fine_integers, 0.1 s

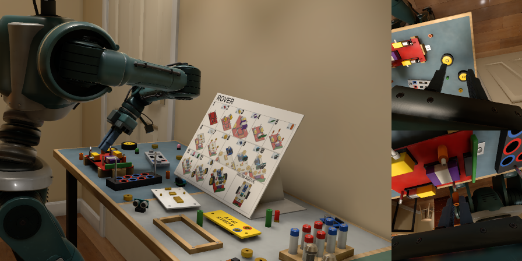R 227 131 91, -62 -1 -79, 1 -100 0, 11. L 281 418 223, 0 0 -100, 39 92 0, 41. Base. Camera -273 -1329 471, 48 85 -20, 87 -48 5
22676,13113,9057,29651,135,-10265,1147,28052,41784,22334,6273,30746,-65,4085,0,0,0

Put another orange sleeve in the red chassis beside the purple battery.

22676,13112,8658,29663,126,-10253,0,28048,41783,22336,6274,30747,-64,4085,4,-2,0
